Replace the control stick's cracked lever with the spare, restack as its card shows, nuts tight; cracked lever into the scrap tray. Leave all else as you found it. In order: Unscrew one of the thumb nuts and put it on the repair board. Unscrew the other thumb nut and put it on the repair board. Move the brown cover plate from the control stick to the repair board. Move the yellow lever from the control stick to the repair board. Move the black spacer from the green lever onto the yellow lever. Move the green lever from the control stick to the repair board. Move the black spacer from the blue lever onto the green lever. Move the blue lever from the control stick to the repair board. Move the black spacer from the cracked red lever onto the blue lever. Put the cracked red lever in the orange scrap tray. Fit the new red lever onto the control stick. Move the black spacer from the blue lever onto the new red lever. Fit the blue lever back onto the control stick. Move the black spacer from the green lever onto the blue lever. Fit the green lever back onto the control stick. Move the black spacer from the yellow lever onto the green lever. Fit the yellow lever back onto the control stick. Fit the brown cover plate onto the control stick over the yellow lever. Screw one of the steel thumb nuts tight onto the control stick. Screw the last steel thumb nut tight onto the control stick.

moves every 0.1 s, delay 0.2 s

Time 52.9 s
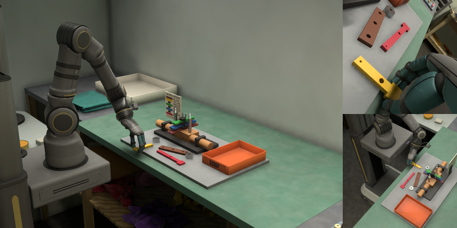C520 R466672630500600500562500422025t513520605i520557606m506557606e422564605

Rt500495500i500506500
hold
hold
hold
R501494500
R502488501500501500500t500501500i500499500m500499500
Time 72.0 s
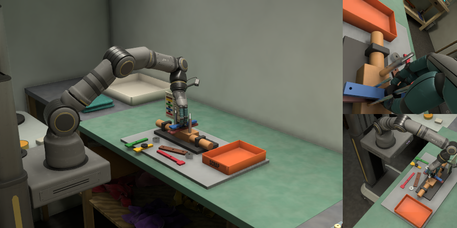C520 R509653651500600500505500400019t513524604i520555605m506555606e455588620

R501476500
R501473500
R500473500e498496497
R500475500
R501479500
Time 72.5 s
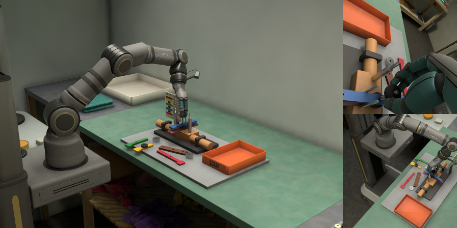C520 R509643651500600500505500400018t512524604i520554606m506554606e453586620

R501486499
hold
hold
R500499500
hold
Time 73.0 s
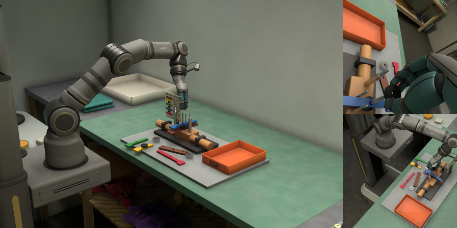C520 R509638651500600500505500400018t512524604i520554606m506554606e453585619

Rt503514496m499492497
hold
R500500499
R496500496500498500500
R490501493500495500500
R481504489500491500500
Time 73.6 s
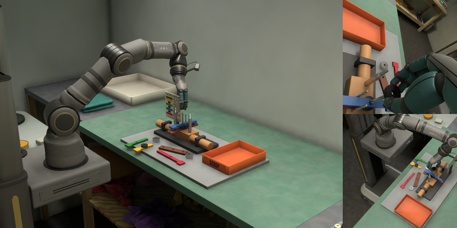C520 R509638651500600500505500400018t514523605i520554606m505553606e453585619

R472508487500487500500
R462517489500483500500
R456525493500480500500
R452532498500479500500
R451535499500478501500t500514496
